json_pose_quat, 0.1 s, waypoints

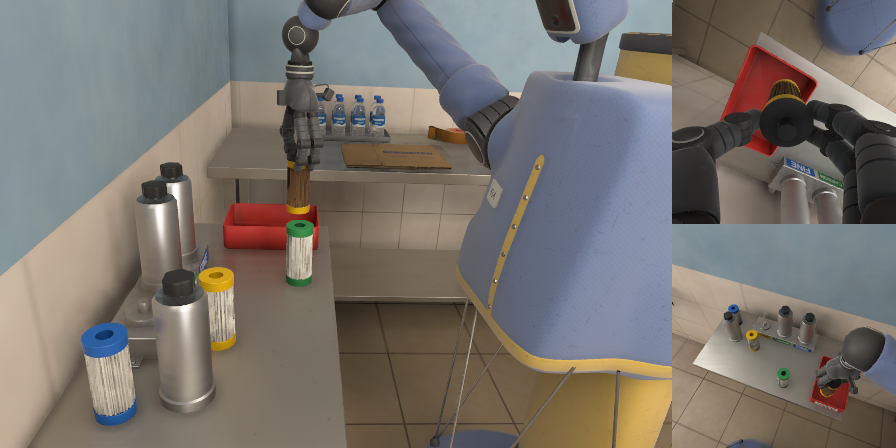R 518 -299 206, 0 1 -100, -36 93 1, 44, tips 0 -33 176, 15 33 177, -15 33 178. Base. Camera 583 807 511, -13 -91 -39, -99 12 5
{"arm": {"position": [0.518, -0.299, 0.206], "rotation": [0.002, -0.183, 0.983, 0.004], "gripper": 0.044, "thumb": [0.000, -0.033, 0.176], "index": [0.015, 0.033, 0.177], "middle": [-0.015, 0.033, 0.178]}, "base": [0.000, 0.000, 0.000]}

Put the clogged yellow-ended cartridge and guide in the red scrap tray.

{"arm": {"position": [0.514, -0.318, 0.201], "rotation": [0.003, -0.183, 0.983, 0.000], "gripper": 0.029, "thumb": [0.000, -0.020, 0.172], "index": [0.015, 0.021, 0.175], "middle": [-0.015, 0.021, 0.175]}, "base": [0.000, 0.001, 0.001]}
